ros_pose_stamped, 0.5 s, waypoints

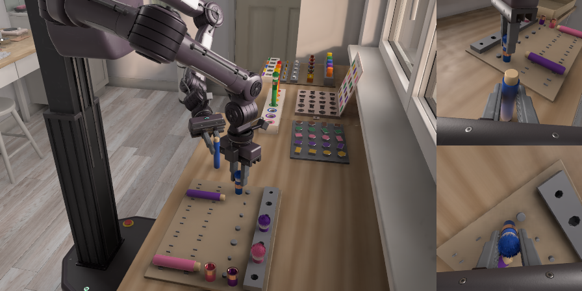R 477 -153 55, 0 0 -100, 86 -51 0, 25. L 384 -30 71, 51 -75 -42, -83 -56 0, 19. Base. Camera 626 -1067 692, -19 85 -50, 98 22 0
right_pose: {position: {x: 0.4769, y: -0.1534, z: 0.0554}, orientation: {x: 0.870, y: 0.493, z: -0.002, w: 0.002}}
right_gripper: {position: 0.0251}
left_pose: {position: {x: 0.3837, y: -0.0301, z: 0.0707}, orientation: {x: 0.745, y: -0.394, z: 0.476, w: 0.252}}
left_gripper: {position: 0.0186}
base: {forward: 0.0000, left: 0.0000, turn_left: 0.000}

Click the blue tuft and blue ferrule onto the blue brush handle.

right_pose: {position: {x: 0.4753, y: -0.1555, z: 0.0395}, orientation: {x: 0.870, y: 0.493, z: -0.004, w: 0.001}}
right_gripper: {position: 0.0000}
left_pose: {position: {x: 0.3843, y: -0.0302, z: 0.0702}, orientation: {x: 0.745, y: -0.394, z: 0.475, w: 0.252}}
left_gripper: {position: 0.0000}
base: {forward: -0.0001, left: 0.0000, turn_left: 0.000}
